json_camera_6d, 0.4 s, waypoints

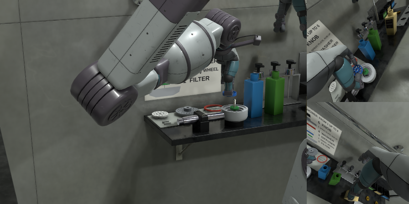R 445 -231 1638, 2 96 29, -38 -26 89, 119, tips 21 -14 152, 30 130 154, 6 130 155. L 232 -26 1568, 3 96 28, -17 28 -95, 21, tips 24 -30 133, 25 -86 135, 9 -56 79. Camera 532, -2 -96 -29
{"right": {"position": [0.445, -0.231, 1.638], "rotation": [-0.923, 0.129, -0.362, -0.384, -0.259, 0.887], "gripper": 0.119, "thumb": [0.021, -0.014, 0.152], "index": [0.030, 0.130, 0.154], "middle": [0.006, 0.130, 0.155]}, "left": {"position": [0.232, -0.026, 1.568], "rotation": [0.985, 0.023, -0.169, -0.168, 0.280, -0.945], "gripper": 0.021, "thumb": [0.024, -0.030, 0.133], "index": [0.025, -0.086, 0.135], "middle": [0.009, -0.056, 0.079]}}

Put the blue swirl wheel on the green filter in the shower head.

{"right": {"position": [0.445, -0.231, 1.638], "rotation": [-0.923, 0.129, -0.362, -0.384, -0.259, 0.887], "gripper": 0.119, "thumb": [0.021, -0.014, 0.152], "index": [0.030, 0.130, 0.154], "middle": [0.006, 0.130, 0.155]}, "left": {"position": [0.249, -0.020, 1.569], "rotation": [0.985, 0.023, -0.169, -0.168, 0.280, -0.945], "gripper": 0.005, "thumb": [0.024, -0.034, 0.132], "index": [0.026, -0.082, 0.133], "middle": [0.009, -0.056, 0.079]}}
